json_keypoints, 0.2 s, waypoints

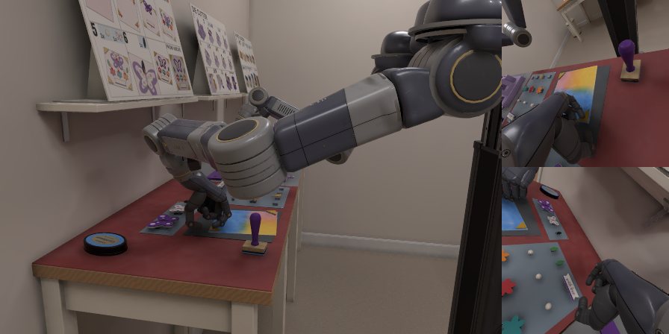R 550 -366 898, 0 1 -100, 82 58 0, 12, tips 17 28 107, 17 67 108, 6 43 74, -10 40 66, -21 39 59. L 501 24 826, 10 9 -99, 72 68 14, 13, tips 17 -27 107, 17 -67 108, 6 -43 74, -10 -39 63, -22 -40 58. Base. Camera 255 761 1144, 19 -96 -22, -98 -20 1
{"right": {"points": [550.3, -367.2, 1018.4, 537.2, -375.7, 898.3, 563.7, -356.9, 898.5], "thumb": [17.3, 27.6, 106.7], "index": [17.3, 66.7, 107.7], "middle": [6.4, 43.4, 74.2], "ring": [-9.9, 40.1, 66.0], "little": [-21.1, 39.4, 59.3]}, "left": {"points": [489.4, 12.2, 945.2, 513.1, 34.7, 828.6, 489.4, 12.3, 824.1], "thumb": [17.2, -27.0, 106.7], "index": [17.2, -66.5, 108.2], "middle": [6.4, -43.4, 73.5], "ring": [-9.9, -39.0, 63.3], "little": [-21.9, -40.1, 57.7]}, "base": [0.0, 0.0, 0.000]}

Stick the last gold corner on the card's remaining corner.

{"right": {"points": [550.4, -367.3, 1018.3, 537.2, -375.9, 898.2, 563.9, -356.9, 898.4], "thumb": [17.2, 26.8, 106.7], "index": [16.8, 66.8, 108.2], "middle": [6.4, 43.5, 74.3], "ring": [-9.9, 40.1, 66.2], "little": [-20.8, 39.5, 59.3]}, "left": {"points": [489.0, 12.0, 942.1, 512.5, 34.3, 825.5, 489.0, 12.1, 821.0], "thumb": [17.3, -27.8, 106.7], "index": [17.2, -65.9, 108.2], "middle": [6.4, -43.5, 73.9], "ring": [-10.1, -39.0, 64.2], "little": [-21.7, -39.8, 59.3]}, "base": [0.1, 0.0, 0.000]}
